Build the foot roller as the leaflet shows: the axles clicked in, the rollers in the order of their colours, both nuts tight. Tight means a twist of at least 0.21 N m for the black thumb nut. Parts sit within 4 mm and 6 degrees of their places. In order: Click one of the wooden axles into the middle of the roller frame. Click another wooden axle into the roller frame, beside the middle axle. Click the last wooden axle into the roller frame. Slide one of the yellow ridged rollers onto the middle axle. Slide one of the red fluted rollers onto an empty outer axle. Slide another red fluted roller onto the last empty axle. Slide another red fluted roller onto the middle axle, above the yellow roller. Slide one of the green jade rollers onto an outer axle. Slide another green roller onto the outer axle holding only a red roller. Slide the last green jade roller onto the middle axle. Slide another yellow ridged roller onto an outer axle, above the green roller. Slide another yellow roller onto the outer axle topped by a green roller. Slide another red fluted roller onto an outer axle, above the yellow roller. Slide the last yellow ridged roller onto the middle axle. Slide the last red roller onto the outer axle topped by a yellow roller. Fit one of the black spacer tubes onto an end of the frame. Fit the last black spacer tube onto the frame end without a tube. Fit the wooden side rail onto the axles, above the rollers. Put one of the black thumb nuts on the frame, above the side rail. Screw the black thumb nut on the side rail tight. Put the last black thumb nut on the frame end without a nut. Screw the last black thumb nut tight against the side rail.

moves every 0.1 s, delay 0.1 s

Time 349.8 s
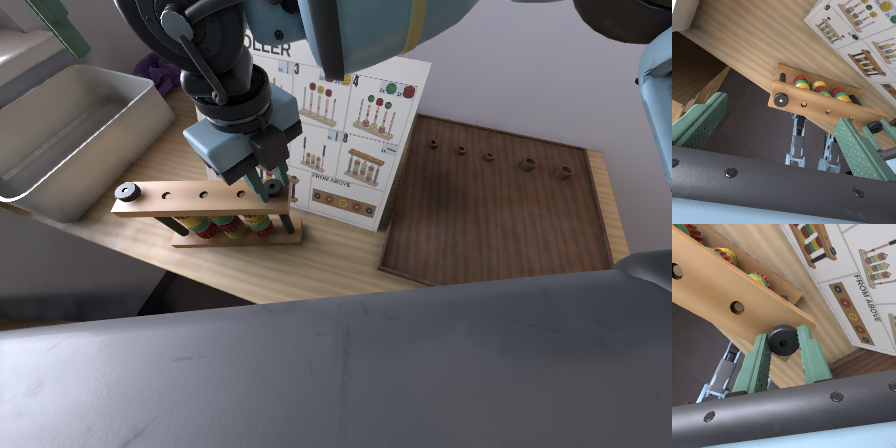C562 R479566301500600500569500572028e556502301 L421528314501600492599500511110e381504260 E494563

R500501500500518500500
R500501500500520500500
R500501500499532500500
R500501500499546499500
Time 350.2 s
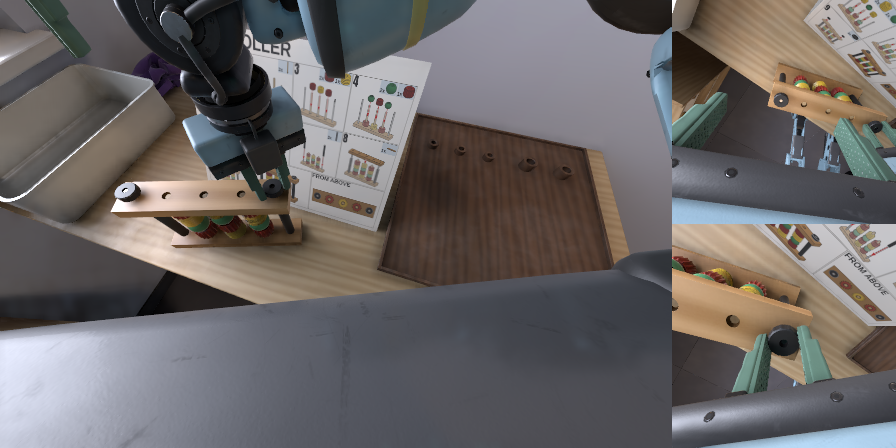C562 R479566301500600500588500548028e556500300 L421528314501600492599500511110e381504260 E494563

R500501500500553499500e496485492
R500501500500554499500
R500501500500554499500
R501502500500552499500
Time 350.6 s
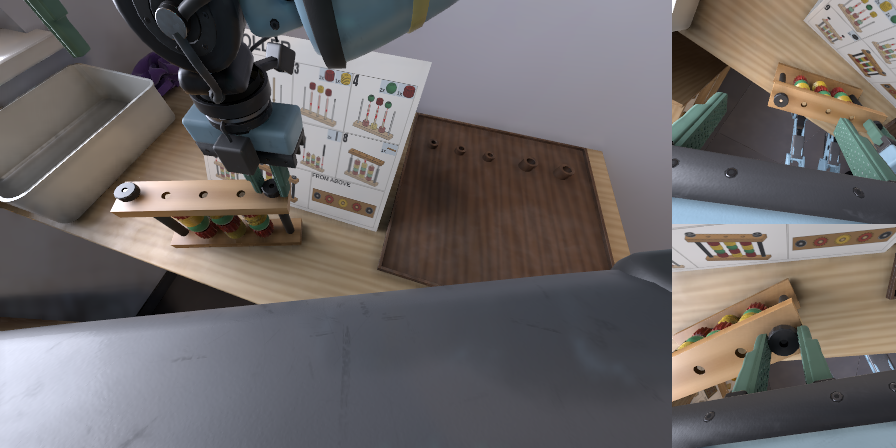C562 R479566301500600500596500472028e554494297 L421527314501600492599500511110e381504260 E494563

R501502500500539499500
R501501500500526499500
R501502500500519499500
R501502500500518499500
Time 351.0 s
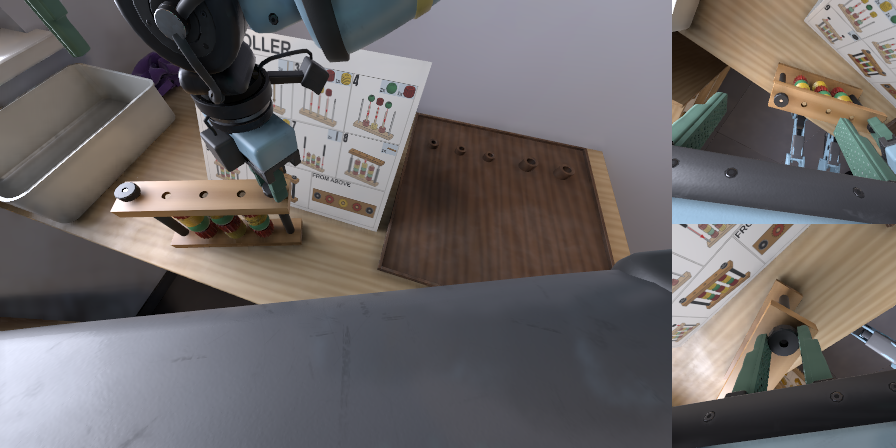C562 R479566301499600500569501427028e554490294 L421527314501600492599500511110e381504260 E494563

R501502500500518499500
R501502500500519499500
R501502500499524499500e494491493
R501502500499527499500
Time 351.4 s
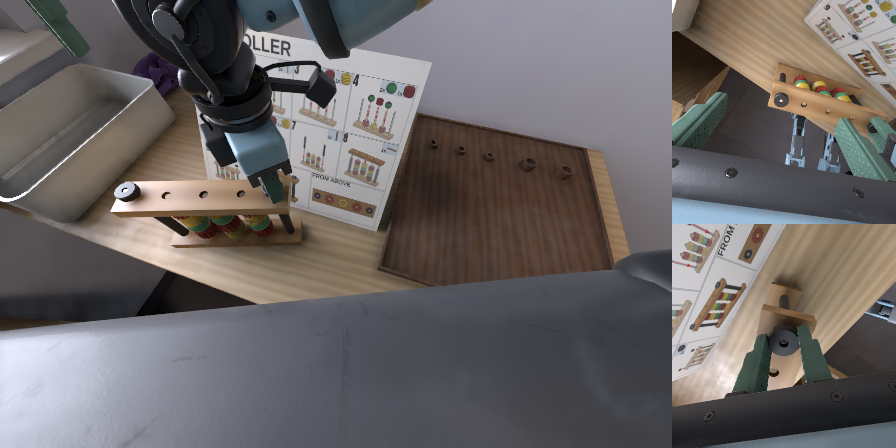C562 R479566301499600500545501411028e553487293 L421527314501600492599500511110e381504260 E494563

R501502500500519499500
hold
hold
hold
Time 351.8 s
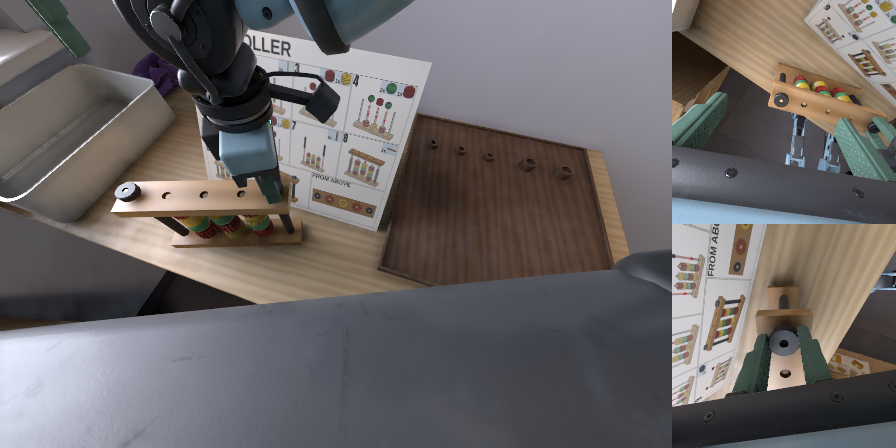C562 R479566301499600501523501403028e551484290 L421527314501600492599500511110e381504260 E494563

R500500500500500500500
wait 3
R501501500500485499510
R501501500500470499500
R501501500499458500500
R500500500499450500500
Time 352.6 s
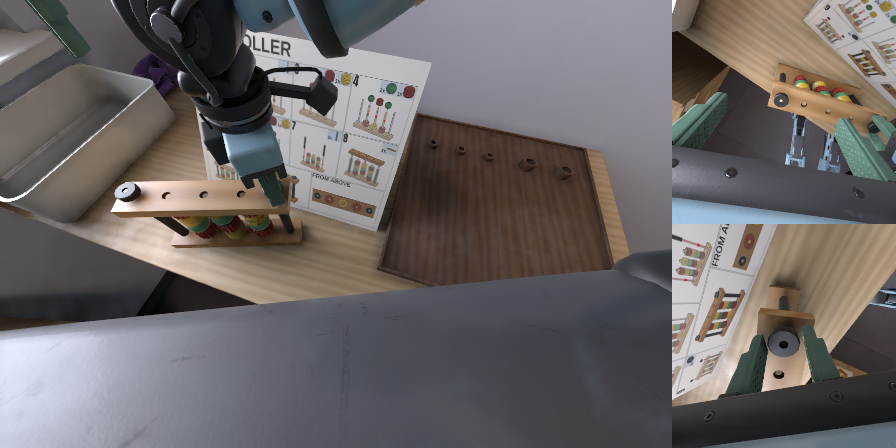C562 R479567301500600500544500410038e552486292 L421527314501600492599500511110e381504260 E494563

R500500500500446500500
R499500500500446501500
R500500500500446501500e504513508
R500500500500445501500
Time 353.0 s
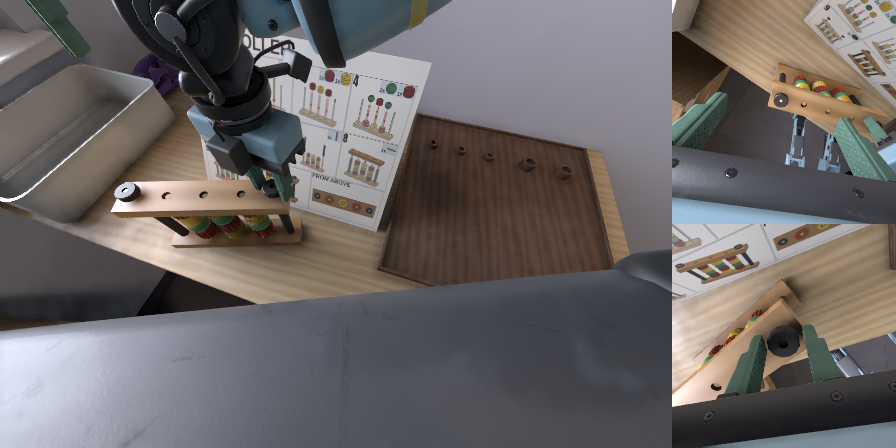C562 R479567300500600500594500466038e554494297 L421527314501600492599500511110e381504260 E494563

R500500500500445501500
R500500500500446500500
R500500500500446500500
R500500500500446501500e501510504
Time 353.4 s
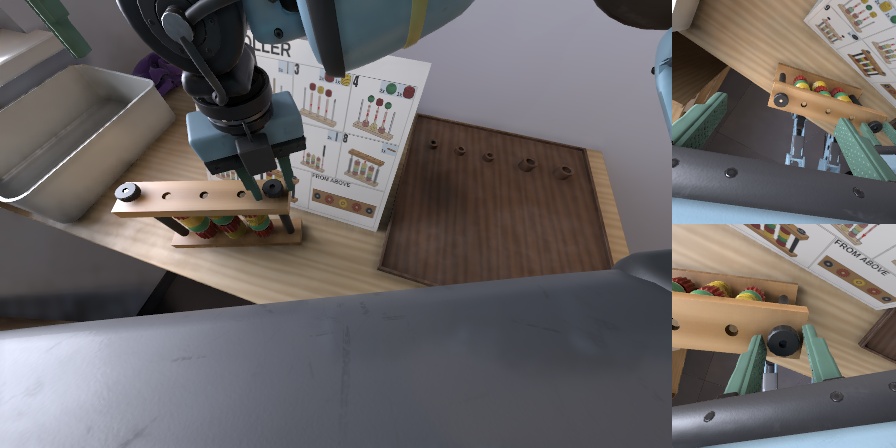C562 R479567301500600500589500546038e555500300 L421528314501600492599500511110e381504260 E494563

R500500500500445501500
R500500500500445500500
R500501500500446500500
R499500500500446501500
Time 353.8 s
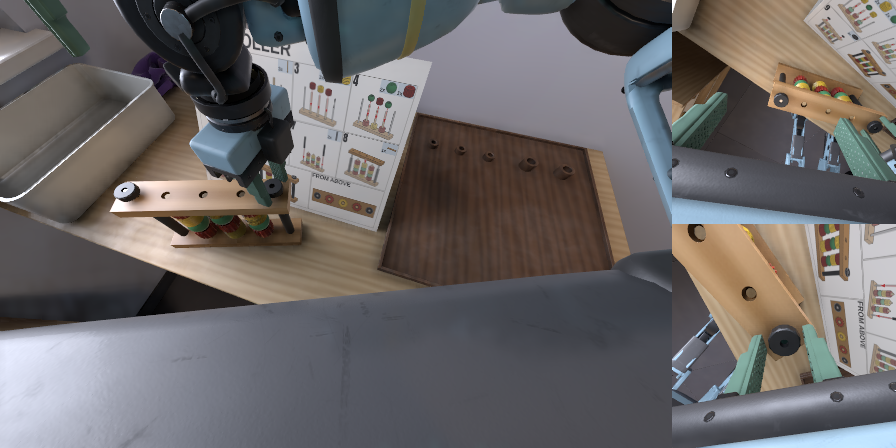C562 R479566300500600500528500596038e556505302 L421527314501600492599500511110e381504260 E494563

R500500500500446501500e502508503
R500500500500446500500
R500500500500446500500
R500501500500446500500
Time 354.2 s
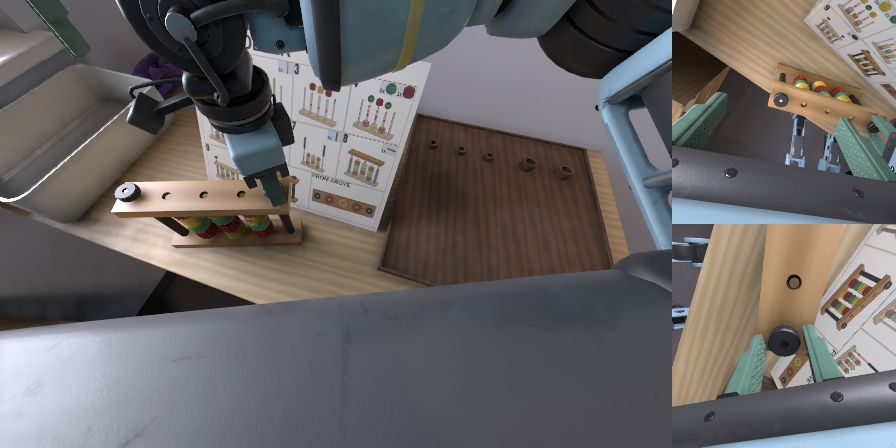C562 R479567301500600500449500586038e556510304 L421528314501600492599500511110e381504260 E494563

R500500501500445500500
R500500500500447500500e499505501
R500500500500455501500
R500500500500465501483
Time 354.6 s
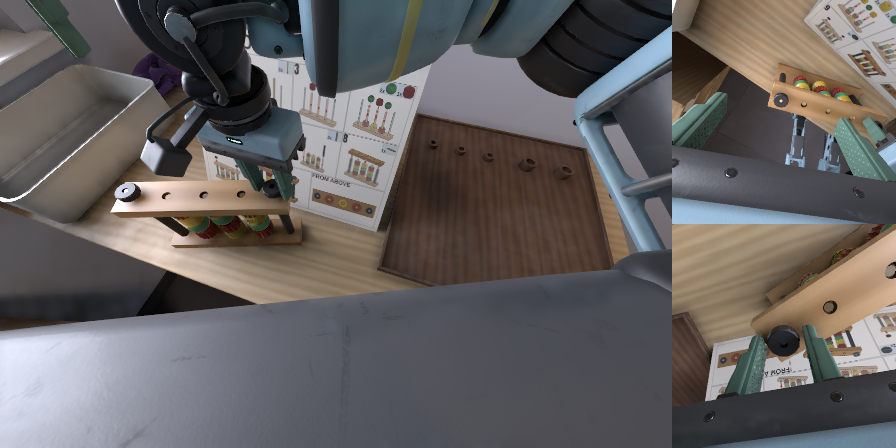C562 R479567301501600500403501523038e556514304 L421528314501600492599500511110e381504260 E494563

R500500500500481500500
R500500500500497499500
R500500499500513500500
R500500499500527500500
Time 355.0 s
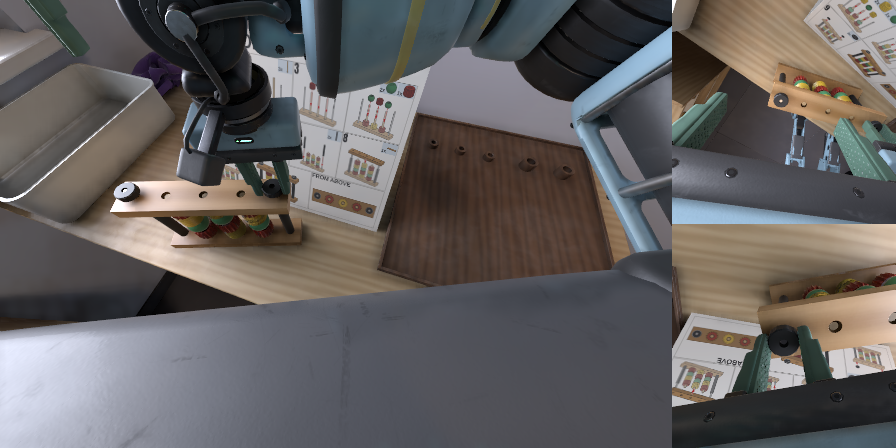C562 R479566301500600500400500492029e556515305 L421527314501600492599500511110e381504260 E494563

R500500500500540499491
R500500500500549499500
R500500500500554499500e498489497
R500500500499554499500
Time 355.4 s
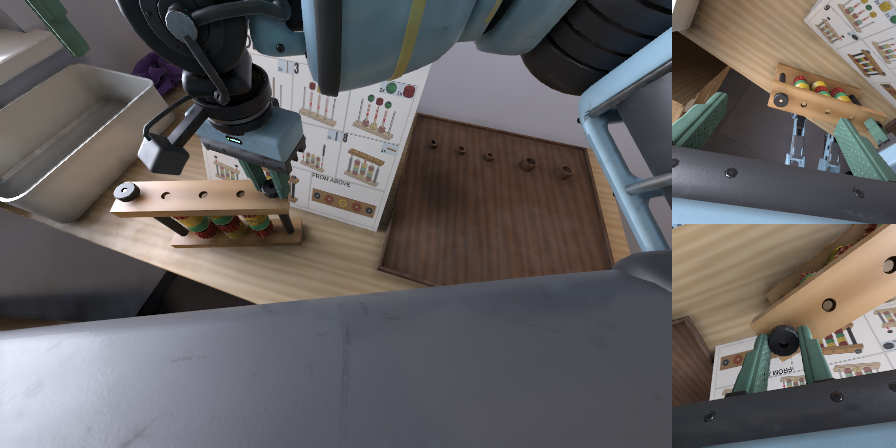C562 R479566301500600500411500545029e556513304 L421527314501600492599500511110e381504260 E494563

R500500500499554499500
R500500500499555499500
R500501499500554499500
R500501499500554499500e499488496
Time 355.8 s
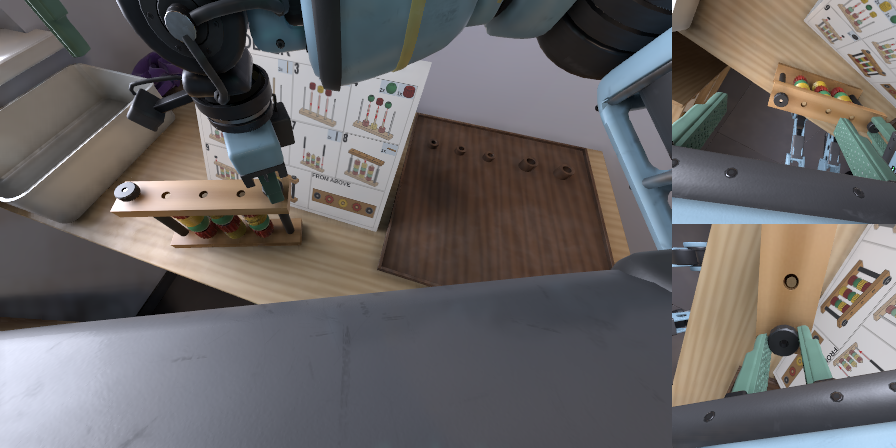C562 R479567301500600500472500596029e556509303 L421527314501600492599500511110e381504260 E494563

R500501500499555500500
R500501500499555500500
R500501500500554500500e498487495
R500501500500554500500
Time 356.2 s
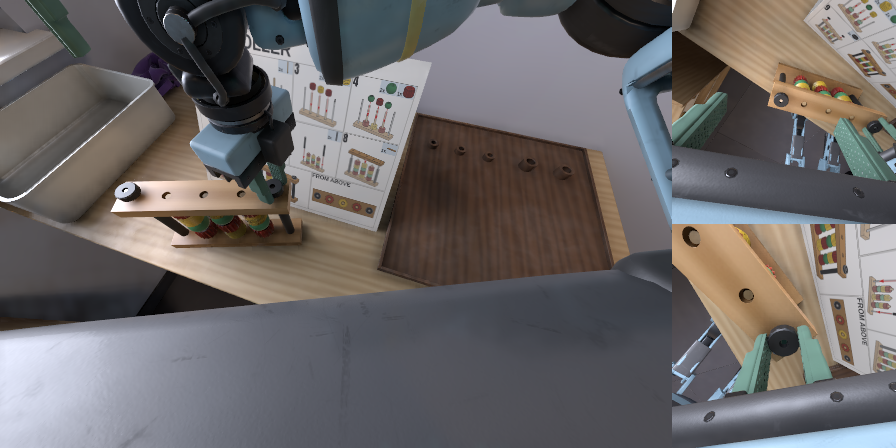C562 R479567301500600500551500586029e556504302 L421527314501600492599500511110e381504260 E494563

R500501500499554500500
R500501500499555499500
R500501500500554499500
R500501500500555499500e496484491
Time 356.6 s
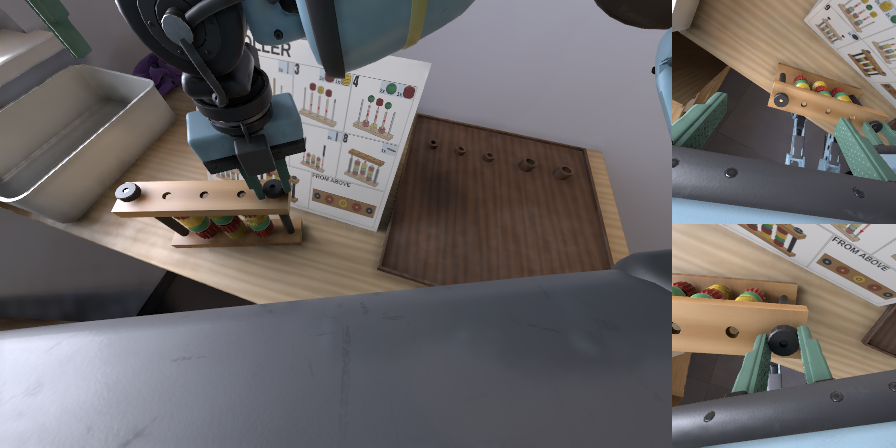C562 R479567301500600500597500523029e555499299 L421528314501600492599500511110e381504260 E494563

R500501500500554499500
R501501500500554499500
R501501500500554499500
R501501500500553498500
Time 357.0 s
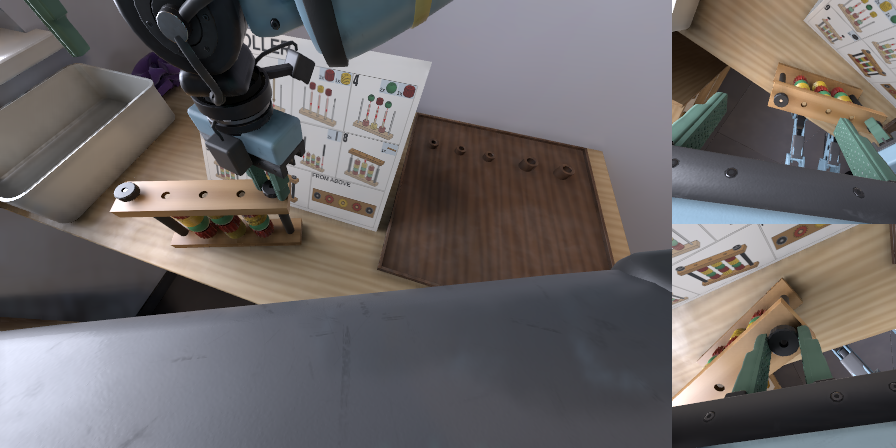C562 R479566300499600500584501445029e554492296 L421527314501600492599500511110e381504260 E494563

R501502500500546498500
R501502500499536499500
R501502500499520499500
hold
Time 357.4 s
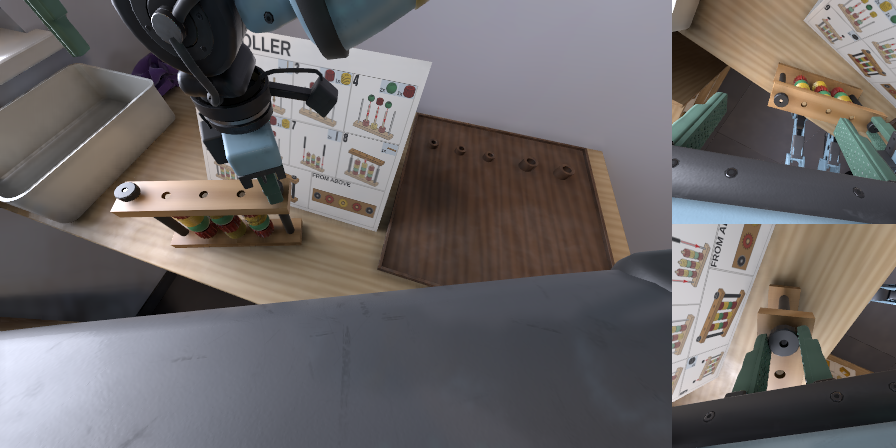C562 R479566301500600500530501405029e552486292 L421527314501600492599500511110e381504260 E494563

hold
R500500500500500500500
hold
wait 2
R501501500499485500510
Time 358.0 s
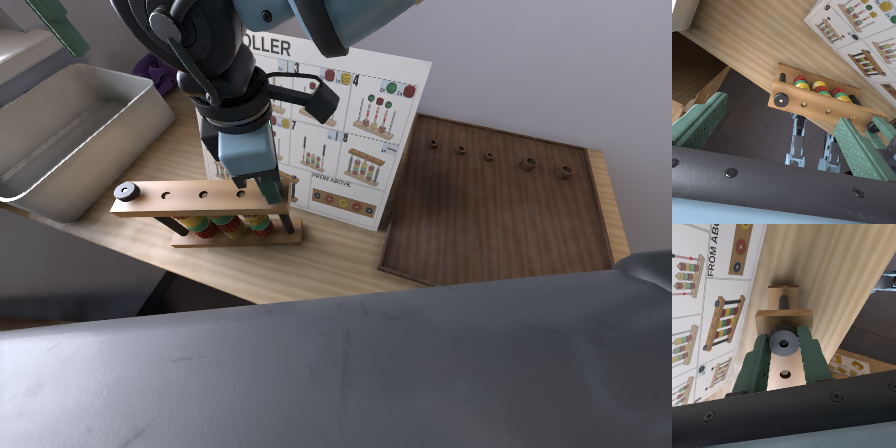C562 R479566301500600501524501403029e551485291 L421527314501600492599500511110e381504260 E494563

R501501500499470500500
R500501500500458500500
R500500500500450500500
R500500500500446500500
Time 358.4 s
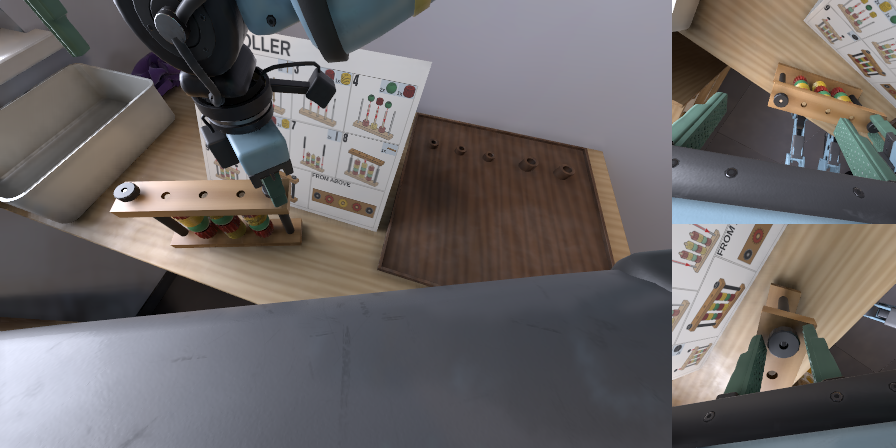C562 R479567300500600500559500419039e553489294 L421527314501600492599500511110e381504260 E494563

R500500500500445501500
R500500500500446501500e504512507
R500500500500446500500
R500500500500446500500
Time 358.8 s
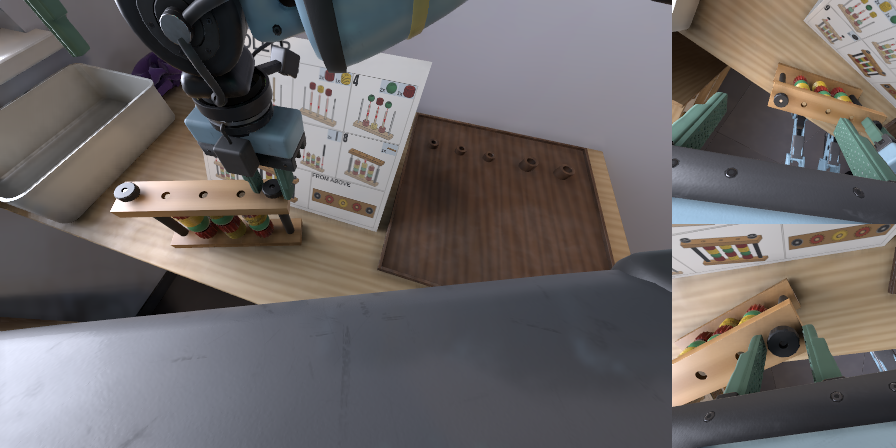C562 R479567300500600500599500487039e555496298 L421527314501600492599500511110e381504260 E494563

R500500500500446501500
R499500500500446501500
R499500500500445500500e501510504
R500500500500446500500
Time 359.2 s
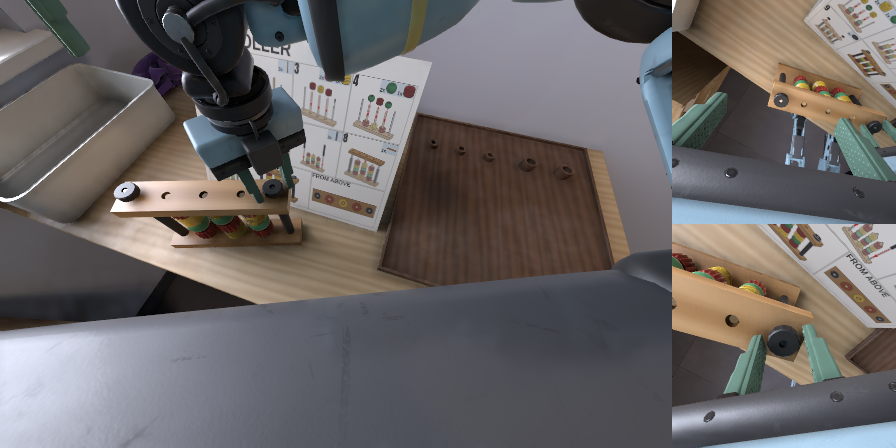C562 R479567300500600500578500563039e556502301 L421527314501600492599500511110e381504260 E494563

R500500500500446501500
R500500500500446501500
R500500500500446500500
R500500500500445500500e499507502
